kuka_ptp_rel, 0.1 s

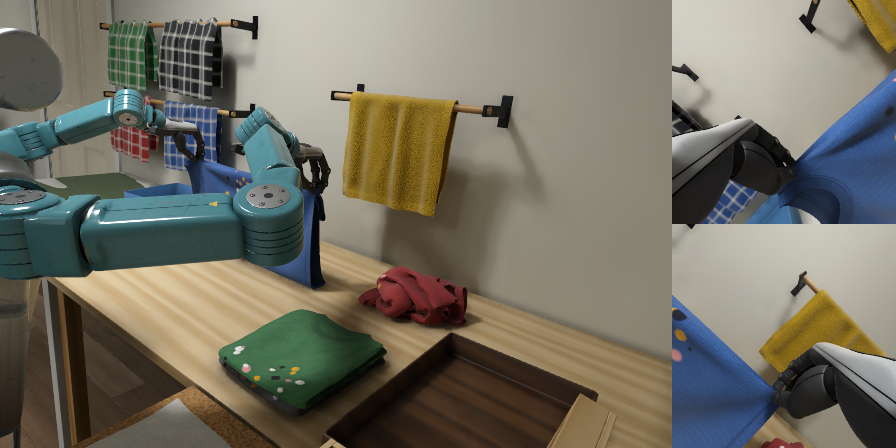R joints 114 49 -74 104 -133 73 -123, 699 -237 241, 43 -1 -90, 90 -2 43, 0, tips 17 44 122, 21 58 125, 3 55 124. L joints 109 43 -68 101 44 -75 55, 708 199 240, 43 -1 -90, -90 2 -43, 0, tips 18 -43 123, 22 -57 126, 5 -55 125. Torso joints 116. Base. Camera -78 -877 462, 77 57 -28, 61 -79 8

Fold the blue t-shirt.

R: PTP_REL {A1 -0.66, A2 0.93, A3 -0.08, A4 1.91, A5 0.33, A6 0.74, A7 0.95}
L: PTP_REL {A1 -0.73, A2 0.84, A3 -0.02, A4 1.90, A5 0.37, A6 -0.89, A7 0.71}
L: SET_middle({middle_x 0.5, middle_y 1.2, middle_z 0.1})
